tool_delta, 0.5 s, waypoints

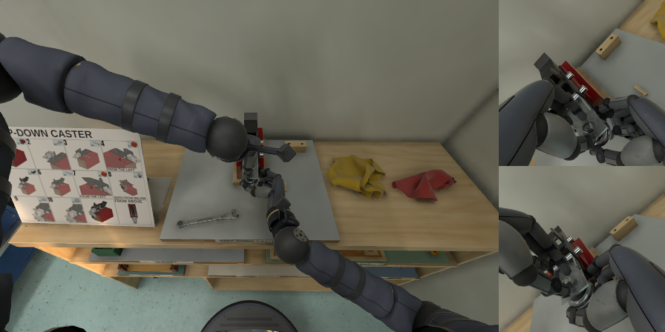R 4 462 347, -75 25 61, 63 1 77, 24, tips 14 20 124, 14 71 125, 6 45 63, -10 43 56, -22 42 51. L 4 425 347, 0 100 0, -26 0 -97, 10, tips 15 -29 125, 15 -65 125, 6 -43 74, -10 -40 65, -21 -39 59. Base. Head 0 50. Camera 606, 0 77 64, 100 0 0

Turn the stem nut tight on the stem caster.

R500500499500500500485t502517497i503481495m500500500r500500500l500500500 L500499502501499366501t500500500i500500500m500500500r500500500l500500500 B500500500 E499500
